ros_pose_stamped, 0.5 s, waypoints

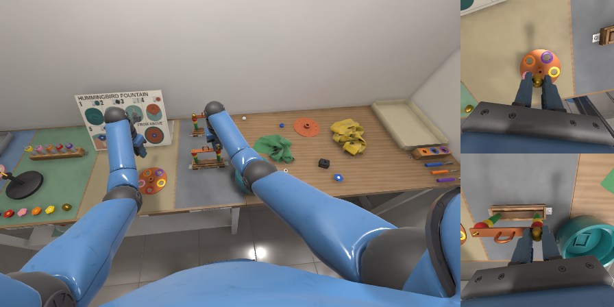R 640 -6 160, 0 0 -100, 15 -99 0, 21. L 630 340 173, 0 0 -100, -43 -90 0, 21. Base. Camera 102 -8 891, 56 -6 -83, -11 -99 0
right_pose: {position: {x: 0.6404, y: -0.0060, z: 0.1605}, orientation: {x: 0.997, y: 0.077, z: 0.001, w: 0.000}}
right_gripper: {position: 0.0205}
left_pose: {position: {x: 0.6305, y: 0.3399, z: 0.1733}, orientation: {x: -0.976, y: 0.219, z: -0.002, w: 0.000}}
left_gripper: {position: 0.0208}
base: {forward: 0.0000, left: 0.0000, turn_left: 0.000}

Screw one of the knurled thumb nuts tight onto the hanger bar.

right_pose: {position: {x: 0.6404, y: -0.0060, z: 0.1625}, orientation: {x: 0.936, y: -0.352, z: -0.001, w: -0.001}}
right_gripper: {position: 0.0000}
left_pose: {position: {x: 0.6307, y: 0.3397, z: 0.1735}, orientation: {x: -0.976, y: 0.219, z: -0.002, w: 0.000}}
left_gripper: {position: 0.0003}
base: {forward: -0.0001, left: 0.0000, turn_left: 0.000}
